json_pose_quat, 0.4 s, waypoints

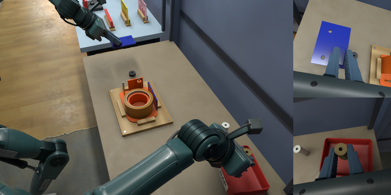R 704 -370 103, 71 5 -70, 8 -100 1, 19. L 528 207 138, 68 -2 -73, 0 -100 2, 12. Base. Camera 391 -605 617, 21 69 -69, 95 -32 -3
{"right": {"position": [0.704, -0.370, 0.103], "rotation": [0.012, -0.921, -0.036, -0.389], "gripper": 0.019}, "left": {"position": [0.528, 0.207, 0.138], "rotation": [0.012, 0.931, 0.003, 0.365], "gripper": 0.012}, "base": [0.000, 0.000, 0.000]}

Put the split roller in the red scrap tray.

{"right": {"position": [0.709, -0.380, 0.097], "rotation": [0.010, -0.919, -0.032, -0.393], "gripper": 0.000}, "left": {"position": [0.528, 0.207, 0.139], "gripper": 0.000}}
